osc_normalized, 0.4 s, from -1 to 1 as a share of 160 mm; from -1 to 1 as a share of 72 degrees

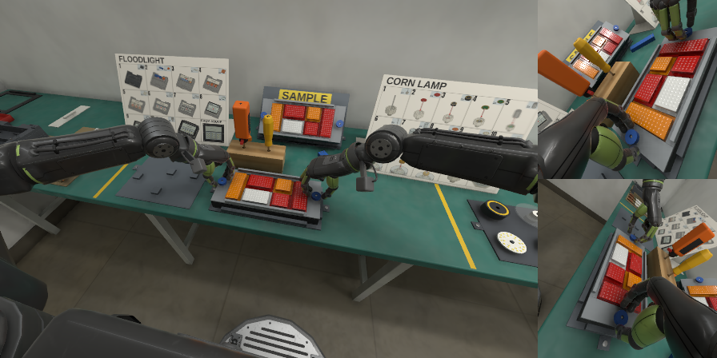R 472 -39 60, 0 -1 -100, 22 98 -1, 27, tips 15 26 125, 24 68 125, 6 68 125, -10 40 64, -21 39 57. L 465 240 60, -1 0 -100, -86 52 1, 28, tips 15 -25 124, 24 -68 125, 6 -68 126, -10 -41 63, -22 -40 57. Base. Head 12 48. Camera 99 18 512, 65 14 -75, 21 -98 0

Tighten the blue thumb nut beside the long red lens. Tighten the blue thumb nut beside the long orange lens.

[0.000, 0.001, 0.005, 0.004, 0.005, 0.494, 0.43, 0.000, 0.000, 0.000, 0.000, 0.000, 0.000, 0.000, 0.006, 0.006, 0.000, 0.000, 0.000, -0.004, -0.001, 0.018, 0.004, 0.000, 0.003, 0.007, -0.001, 0.494, 0.42, 0.000, 0.000, 0.000, 0.000, 0.000, 0.000, 0.000, 0.000, 0.000, 0.000, 0.007, 0.016, 0.000, 0.000, 0.000, 0.000, 0.000, 0.000, 0.000, 0.000]
